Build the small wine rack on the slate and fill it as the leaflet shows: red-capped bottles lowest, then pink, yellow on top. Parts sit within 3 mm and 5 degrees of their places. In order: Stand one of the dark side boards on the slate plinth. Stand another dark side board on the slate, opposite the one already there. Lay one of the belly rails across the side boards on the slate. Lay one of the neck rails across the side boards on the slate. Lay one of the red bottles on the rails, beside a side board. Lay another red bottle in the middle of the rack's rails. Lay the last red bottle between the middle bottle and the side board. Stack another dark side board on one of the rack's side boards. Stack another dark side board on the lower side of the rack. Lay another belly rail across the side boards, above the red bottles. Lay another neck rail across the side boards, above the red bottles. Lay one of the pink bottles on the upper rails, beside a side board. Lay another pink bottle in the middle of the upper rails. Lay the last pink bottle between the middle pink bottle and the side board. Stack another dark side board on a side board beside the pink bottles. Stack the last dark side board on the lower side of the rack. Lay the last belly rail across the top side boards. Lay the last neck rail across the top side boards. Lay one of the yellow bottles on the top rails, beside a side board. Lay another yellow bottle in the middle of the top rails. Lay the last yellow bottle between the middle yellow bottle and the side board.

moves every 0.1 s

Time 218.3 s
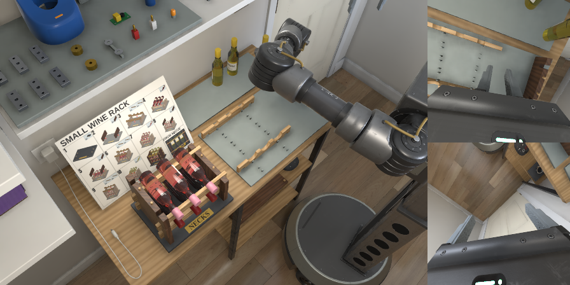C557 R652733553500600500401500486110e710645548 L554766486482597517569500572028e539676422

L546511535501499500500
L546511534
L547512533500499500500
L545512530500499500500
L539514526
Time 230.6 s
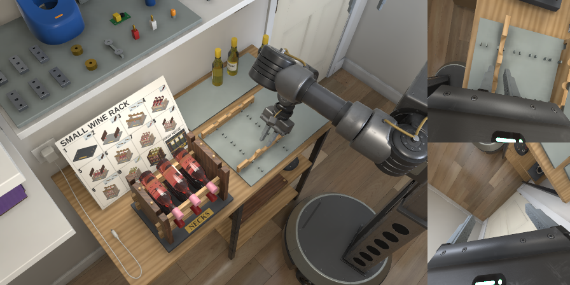C557 R651733553500600500401500486110e710645548 L549785433467590471435500576022e541680425

hold
hold
L500502500
L500504500
L501509500
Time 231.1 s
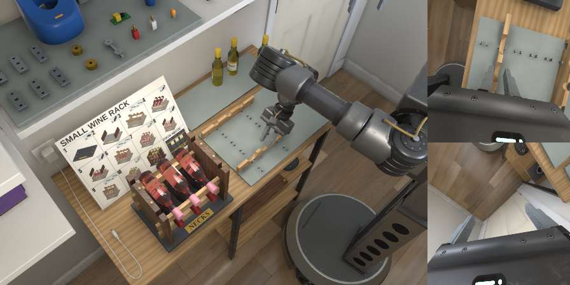C557 R651733553500600500401500486110e710645548 L549786433467590471435500576022e541681426

L501514500501499500500
L501519500
L500522500
L500521500
L500518500
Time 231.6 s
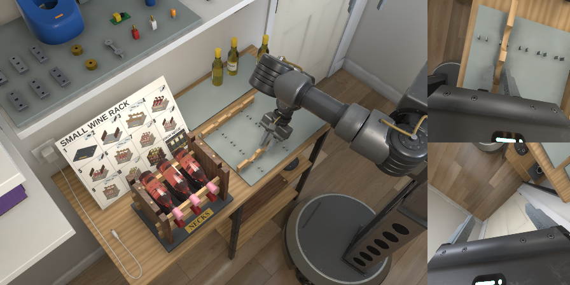C557 R651733553500600500401500486110e710645548 L549795433467590471434500575022e541689426

L501512500
L501506500
L500502500
hold
hold
L500500500500500500478
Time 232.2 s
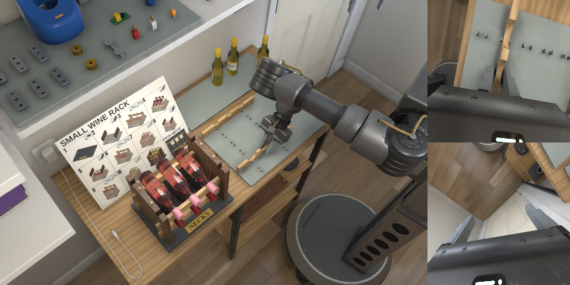C557 R651733553500600500401500486110e710645548 L549799433467590471434500575022e542692427

hold
hold
hold
hold
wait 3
L500497500
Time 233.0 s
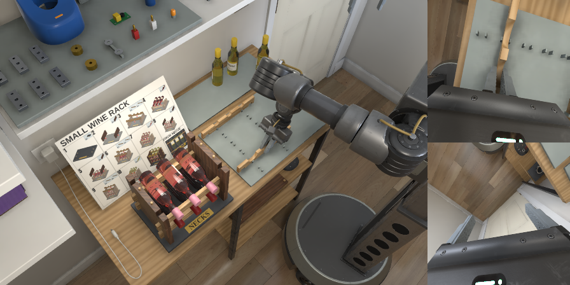C557 R651733553500600500401500486110e710645548 L549799433467590471434500575011e542692427

L500493500
L500485499
L500477497e497478497
L499465493e495467493
L498456489e495459489
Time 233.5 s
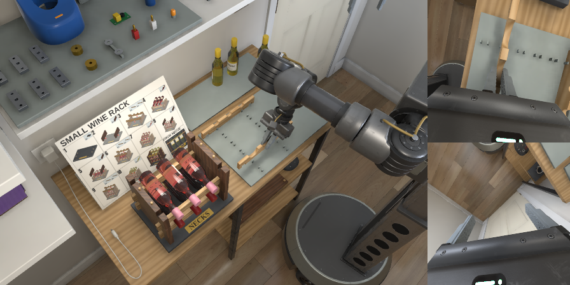C557 R651733553500600500401500486110e710645548 L549787432467590472434499575011e540684425

L497450484e498447487
L496447479e499443482
L494445477e498444475
L493446477499500499500
L490445477
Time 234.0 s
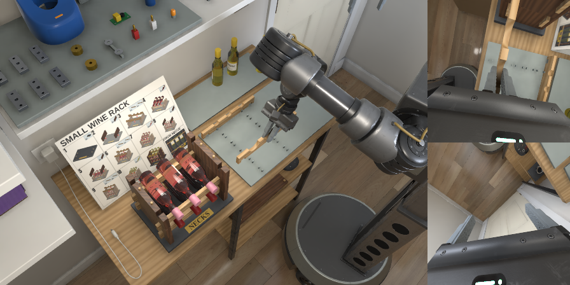C557 R652733553500600500401500486110e710645548 L546760422467590472434500575011e539657414

L488446477499500500500
L485448477
L482454477e508456457
L476462476e510460457
L470471475500501500500e505473456
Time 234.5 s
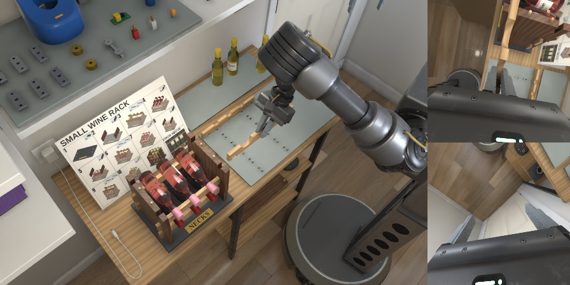C557 R651733553500600500401500486110e710645548 L538739411467590471434500576011e540635392

L462482475
L454490474
L448495475
L444497478499500501500
L443498482e492510477
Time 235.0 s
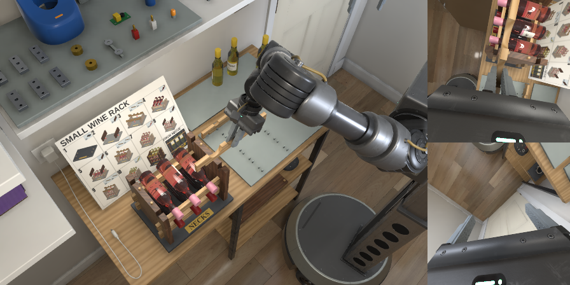C557 R651733553500600500401500486110e710645548 L511733399468590472435501576011e535635371

L442498486e491513482
L442499489
L441500490
L440502492
L441504494
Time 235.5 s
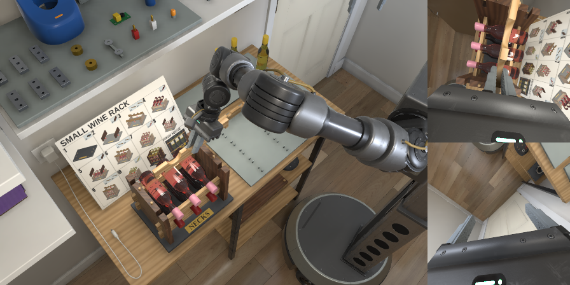C557 R651733553500600500401500486110e710645548 L482734394468590471435501576011e530642366

L446508496
L453512498e487529511
L465516499e487530509
L476518499e490526506
L487514500
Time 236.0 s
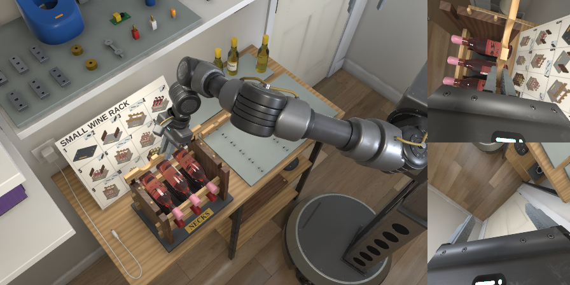C557 R651733553500600500401500486110e710645548 L463741393467590471435501576011e524655371

L494509501
hold
hold
hold
hold
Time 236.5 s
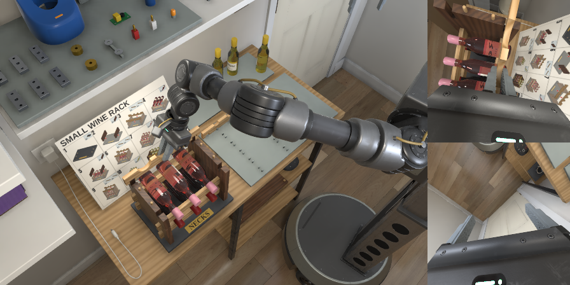C557 R651733553500600500401500486110e710645548 L462742393467590471435500576011e524657372

hold
L501503500501500500509
L503505501
L503506501e497508496
L501505501500501499509e497509496
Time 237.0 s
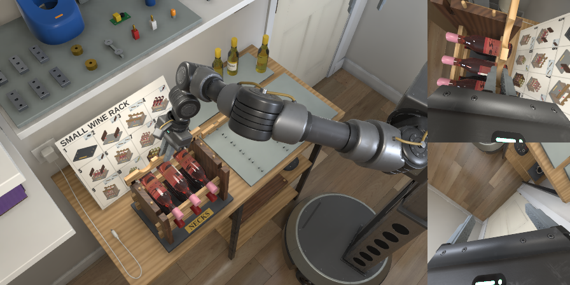C557 R652733553500600500401500486110e710645548 L463744394467590472435500576012e523658371

L500507500501500499509
L499510500501500498509
L499511499501500499509
L500510500502500499509
L500508500502500499500
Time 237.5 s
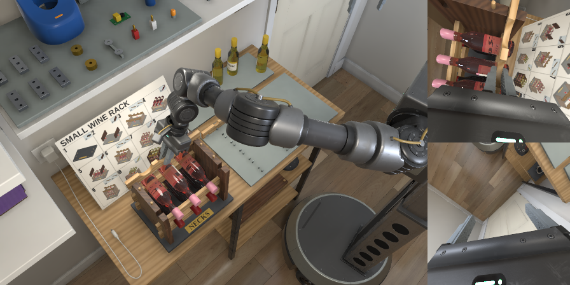C557 R651733553500600500401500486110e710645548 L463749394469591474435500576012e522662370

L500506499501500498509
L501503500
L501502501501500499500
L502501502501500500509
L502501502
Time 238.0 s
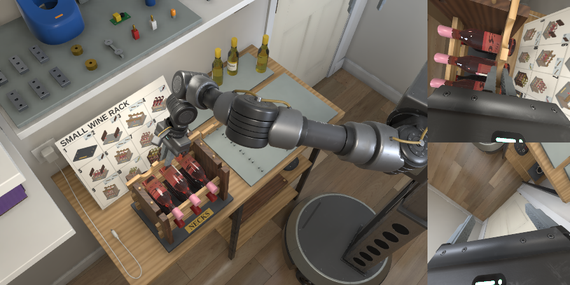C557 R651733553500600500401500486110e710645548 L463750394470592475435500576012e521664370

L501501501
L500503500500500499500
L499503499
L499503499499500501500
L499502499
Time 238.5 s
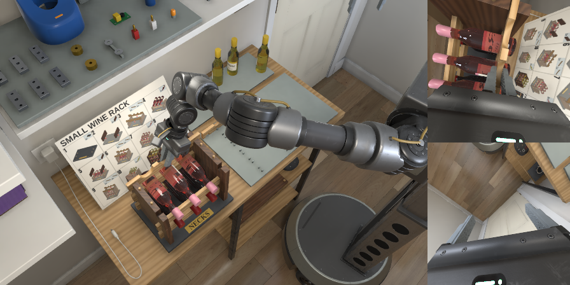C557 R651733553500600500401500486110e710645548 L463752394470592475435500576012e521664370

L500502499499500502500
L501501500499500501500
L501501501499500501500
L502501501
L502501501499500501500
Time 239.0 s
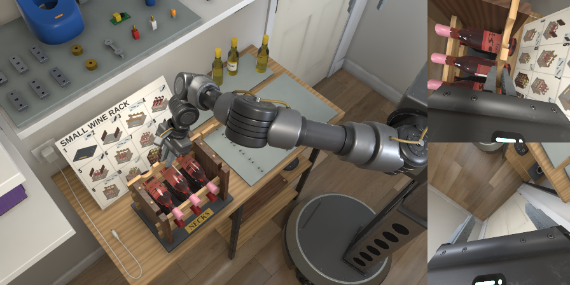C557 R651733553500600500401500486110e710645548 L463753394468591473435500576012e521665371

L501501501
L500502500
L500504499499500501500
L499505499
hold
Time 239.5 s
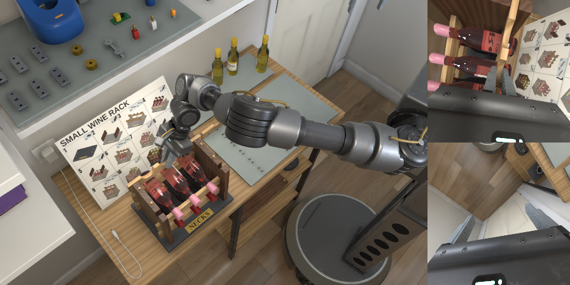C557 R651733553500600500401500486110e710645548 L463754394467590472435500576012e521666371

L500502500500500500509
hold
hold
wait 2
L500501499500500500510
hold
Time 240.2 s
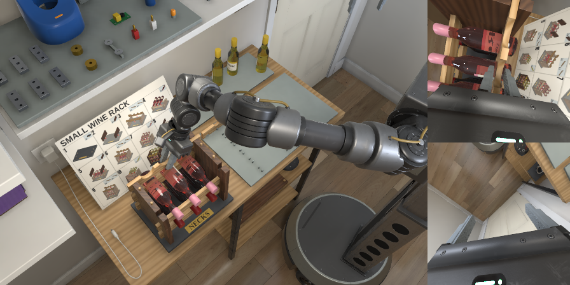C557 R651733553500600500401500486110e710645548 L463755394467590472435500576022e521666371

hold
L500500500
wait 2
L500497500
L500493500
L500485500
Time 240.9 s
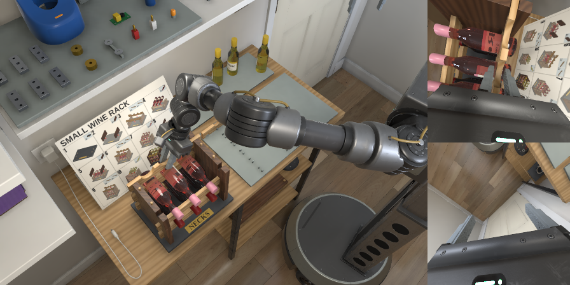C557 R651733553500600500401500486110e710645548 L463754394467590472435500576022e521665371

L501478500
L505470501
L511468503
L521470507
L531476511e508478495
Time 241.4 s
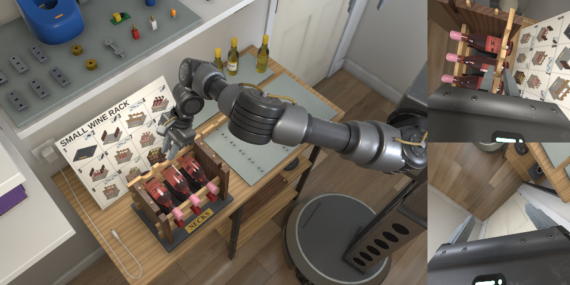C557 R651733553500600500401500486110e710645548 L467740395467590472435500576022e523657369

L541483516e510475500
L548489520e510476507
L551496525e511477515
L551503529e510481524
L548512532e507491530
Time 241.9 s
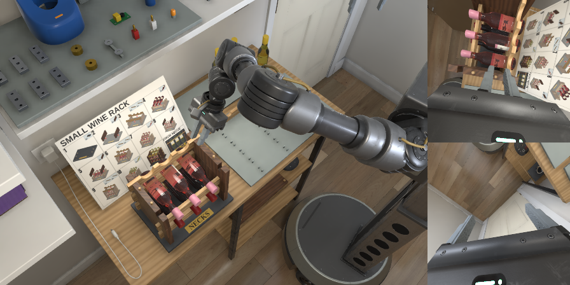C557 R652733553500600500401500486110e710645548 L490735405466590472436499576022e529646373

L544520534501500498500e503503533
L539529536e500512536
L533533538502500497500e499518538
L529535540503500496500e500522539
L525536542503499496500
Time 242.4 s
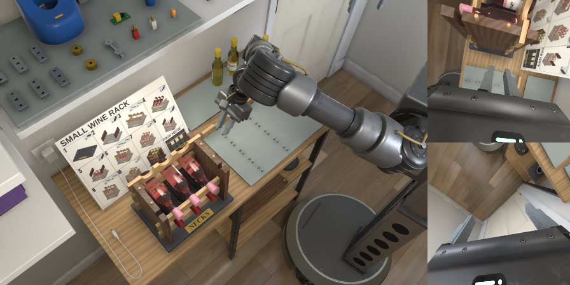C557 R651733553500600500401500486110e710645548 L510749423469592474436500576022e530651391

L521536544503499496500
L516535546504500496500
L511534548504500497500
L508534549504500497500
L504533550503500497500
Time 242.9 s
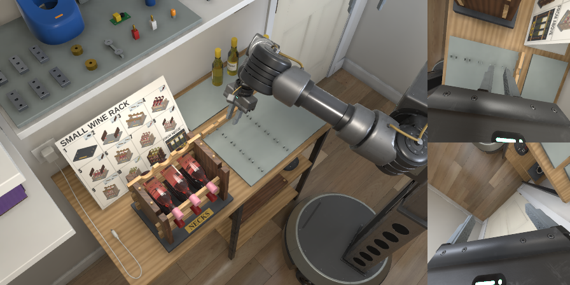C557 R651733553500600500401500486110e710645548 L518767446475595479435500576022e533667411

L500532549503500497500
L497531545503501498500
L496529540503501498500
L496525531
L496520522502500500500
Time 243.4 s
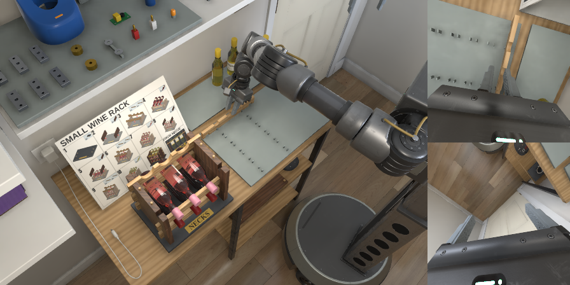C557 R651733553500600500401500486110e710645548 L518782468480596482435501576022e543684429

L496514513e508521511
L497507506501500500500e503513504
L498503502e500507502
hold
L500500500
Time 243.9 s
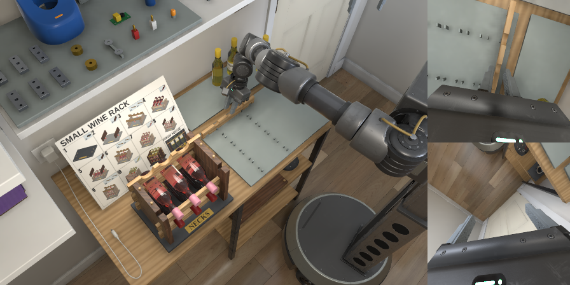C557 R651733553500600500401500486110e710645548 L517786472480597483435500576022e546690432

hold
hold
L500503499
L499507499
L499514499
L499520499
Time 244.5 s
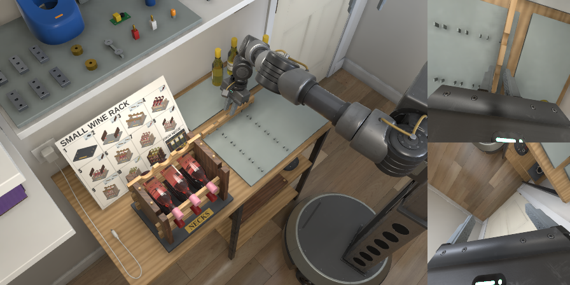C557 R651733553500600500401500486110e710645548 L517789471480597483435500576022e546692432

L500524499
L500523499e504524500
L500517500e504520501
L499511500e504512501
hold
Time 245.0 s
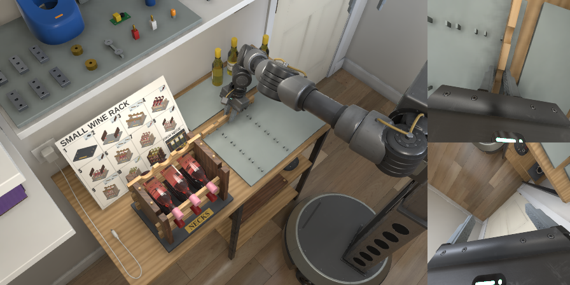C557 R651733553500600500401500486110e710645548 L517799471480597483435500576022e549701433

L501502500
hold
L500500499500500500478
hold
hold
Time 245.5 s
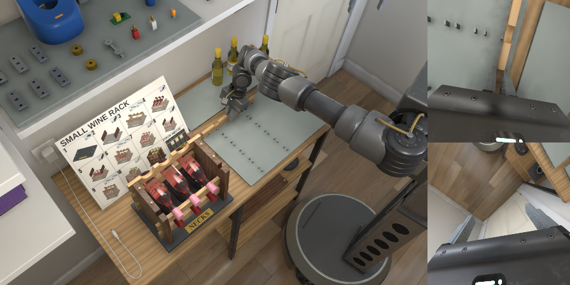C557 R651733553500600500401500486110e710645548 L517799471480597483435500576012e549702433

hold
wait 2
L500497500
L500493500
L501485498
L503478495
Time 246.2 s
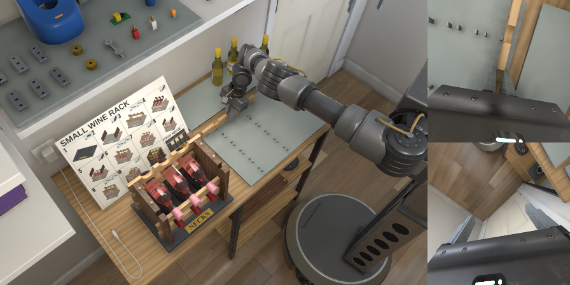C557 R651733553500600500401500486110e710645548 L517796471480597483435500576012e547699432

L506469489
L509462481
L512457473e475457469
L514457467e478453466
L515457462e482453465
